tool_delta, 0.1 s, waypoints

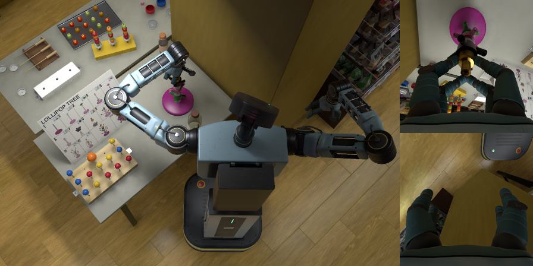R 578 1654 765, 0 100 0, -100 0 1, 112, tips 19 -66 131, 19 66 131, -19 66 131, -19 -66 131. L -74 1650 937, -12 99 9, -46 2 -89, 20, tips 19 18 129, 19 -18 131, -19 -5 126, -19 5 125. Base. Camera 1897, 2 93 37, 100 -3 0

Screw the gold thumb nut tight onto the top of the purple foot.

R501501500500500500500 L500499499502500512486t500470484i500545468m500529478r500472478 B500500500
